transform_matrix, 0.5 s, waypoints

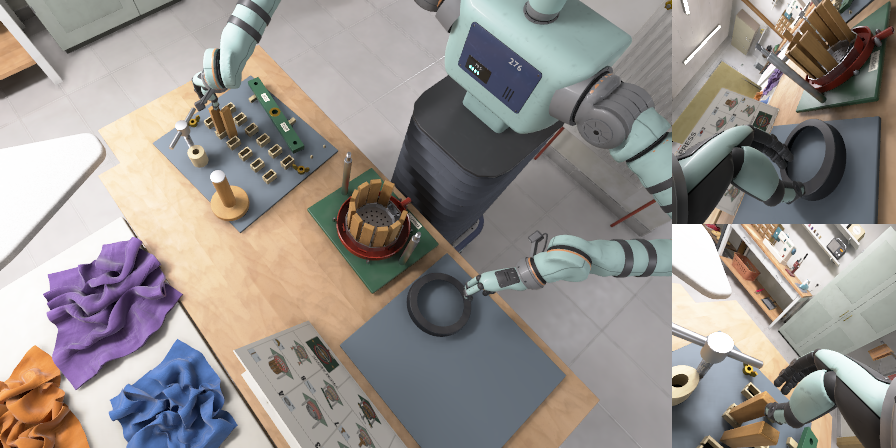R 585 -436 140, 0 0 -100, 7 -100 0, 20, tips 12 23 105, 20 56 105, 5 56 105. L 401 325 92, 18 5 -98, -84 53 -12, 26, tips 12 -20 105, 20 -59 105, 5 -58 105. Base. Camera 800 266 952, -28 -28 -92, -77 64 4
right matrix: 0.997 0.075 0.003 0.585 0.075 -0.997 0.002 -0.436 0.003 -0.002 -1.000 0.140; gripper: 0.020; thumb: 0.012 0.023 0.105; index: 0.020 0.056 0.105; middle: 0.005 0.056 0.105
left matrix: -0.514 -0.840 0.175 0.401 -0.846 0.530 0.055 0.325 -0.139 -0.120 -0.983 0.092; gripper: 0.026; thumb: 0.012 -0.020 0.105; index: 0.020 -0.059 0.105; middle: 0.005 -0.058 0.105
base: 0.000 0.000 0.000

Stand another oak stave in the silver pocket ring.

right matrix: 0.997 0.076 0.003 0.585 0.076 -0.997 0.001 -0.437 0.003 -0.001 -1.000 0.124; thumb: 0.012 0.023 0.104; index: 0.020 0.056 0.106
left gripper: 0.027; thumb: 0.013 -0.020 0.105
